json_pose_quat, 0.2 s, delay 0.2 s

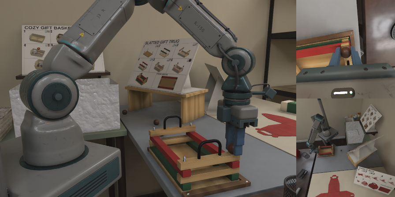R 295 -400 98, -1 0 -100, -76 -65 1, 26. Base. Camera -311 -479 350, 86 47 -20, 48 -88 -2
{"arm": {"position": [0.295, -0.400, 0.098], "rotation": [0.003, 0.908, -0.420, -0.002], "gripper": 0.026}, "base": [0.000, 0.000, 0.000]}

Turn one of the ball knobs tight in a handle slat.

{"arm": {"position": [0.295, -0.400, 0.099], "rotation": [0.004, 0.903, -0.430, -0.002], "gripper": 0.036}}
